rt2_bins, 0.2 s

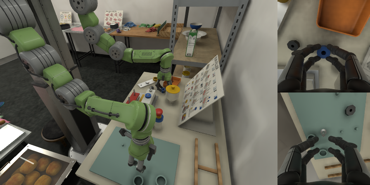R 581 -294 95, 0 0 -100, 19 98 0, 25, tips 18 -20 147, 18 20 147, -18 20 146, -18 -20 146. L 540 265 30, 0 0 -100, 100 0 0, 14, tips 19 15 145, 18 -15 145, -18 -16 145, -18 13 145. Camera 682 -530 633, -31 72 -62, 93 35 -5

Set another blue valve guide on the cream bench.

0 128 128 128 128 128 128 204 128 128 128 128 128 128 128 128 128 128 128 128 128 128 128 128 128 128 255 129 133 130 127 119 132 127 122 130 127 134 131
